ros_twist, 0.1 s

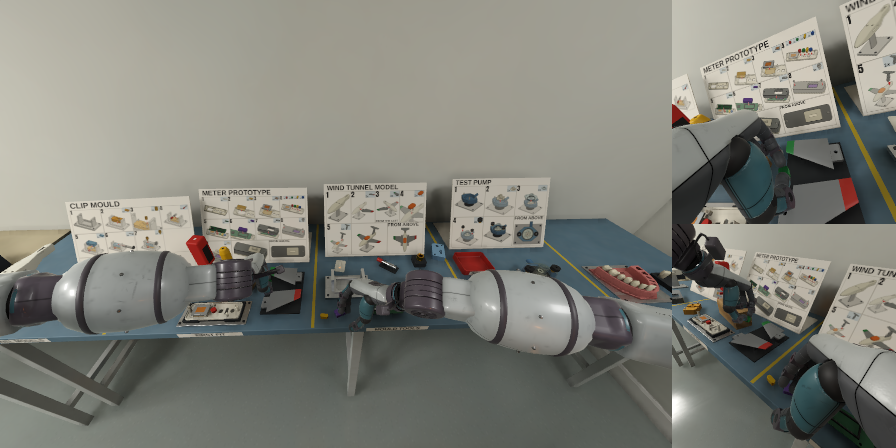R 480 -53 88, -16 39 -91, 93 37 0, 34, tips 21 31 153, 30 86 154, 6 86 154. L 611 202 86, 15 -15 -98, -93 -36 -9, 2, tips 24 -41 133, 27 -71 136, 9 -55 82. Base. Camera 135 -4 687, 79 -3 -61, -4 -100 0

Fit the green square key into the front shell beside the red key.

right_twist: {linear: {x: 0.000, y: 0.000, z: 0.000}, angular: {x: 0.00, y: 0.00, z: 0.00}}
right_gripper: {position: 0.034}
right_thumb: {thumb_x: 0.000, thumb_y: 0.000, thumb_z: 0.000}
right_index: {index_x: 0.000, index_y: 0.000, index_z: 0.000}
right_middle: {middle_x: 0.000, middle_y: 0.000, middle_z: 0.000}
left_twist: {linear: {x: -0.107, y: 0.221, z: -0.001}, angular: {x: 0.00, y: -0.01, z: -0.23}}
left_gripper: {position: 0.001}
left_thumb: {thumb_x: 0.000, thumb_y: 0.000, thumb_z: 0.000}
left_index: {index_x: 0.000, index_y: 0.000, index_z: 0.000}
left_middle: {middle_x: 0.000, middle_y: 0.000, middle_z: 0.000}
cmd_vel: {linear: {x: 0.000, y: 0.000}, angular: {z: 0.00}}
